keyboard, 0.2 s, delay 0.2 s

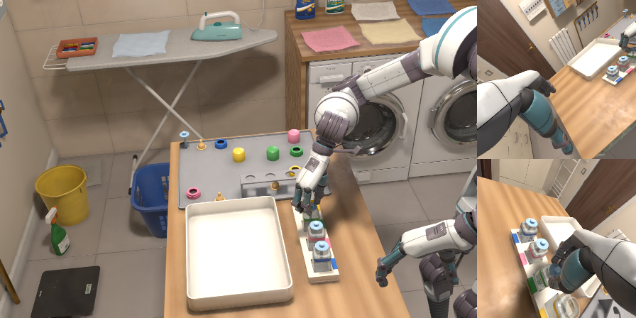R 156 1147 1268, 1 100 2, -73 2 -69, 32, tips 21 32 153, 34 83 155, 9 84 154. L 324 916 771, 0 100 -1, 99 0 -13, 119, tips 21 14 152, 30 -130 154, 6 -130 154. Base. Camera 1268, -4 60 80, 100 6 0

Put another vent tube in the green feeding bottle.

R> f1 z2 thumb 0 -2 0 index 0 2 0 middle 0 2 0
